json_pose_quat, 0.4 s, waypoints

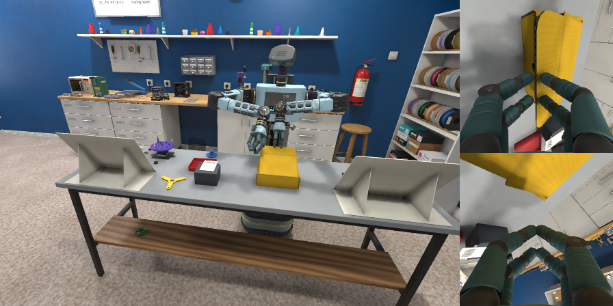R 528 -131 173, 67 -17 -72, 59 71 39, 0, tips 19 -6 131, 19 6 132, -19 7 131, -19 -6 131. L 410 -2 156, 49 0 -87, 87 0 49, 8, tips 18 12 130, 19 -12 130, -19 -12 130, -19 12 130. Base. Camera 1589 -95 637, -90 -14 -42, -16 99 2
{"right": {"position": [0.528, -0.131, 0.173], "rotation": [0.370, 0.376, 0.847, 0.063], "gripper": 0.000, "thumb": [0.019, -0.006, 0.131], "index": [0.019, 0.006, 0.132], "middle": [-0.019, 0.007, 0.131], "ring": [-0.019, -0.006, 0.131]}, "left": {"position": [0.410, -0.002, 0.156], "rotation": [0.181, 0.684, 0.683, 0.180], "gripper": 0.008, "thumb": [0.018, 0.012, 0.130], "index": [0.019, -0.012, 0.130], "middle": [-0.019, -0.012, 0.130], "ring": [-0.019, 0.012, 0.130]}, "base": [0.000, 0.000, 0.000]}

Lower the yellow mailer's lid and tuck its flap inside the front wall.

{"right": {"position": [0.597, -0.054, 0.158], "rotation": [0.212, 0.598, 0.767, 0.100], "gripper": 0.001, "thumb": [0.019, -0.002, 0.130], "index": [0.019, 0.000, 0.129], "middle": [-0.019, 0.002, 0.129], "ring": [-0.019, 0.000, 0.129]}, "left": {"position": [0.399, -0.001, 0.125], "rotation": [0.207, 0.676, 0.676, 0.206], "gripper": 0.007, "index": [0.019, -0.011, 0.130], "middle": [-0.019, -0.011, 0.131], "ring": [-0.019, 0.011, 0.130]}}
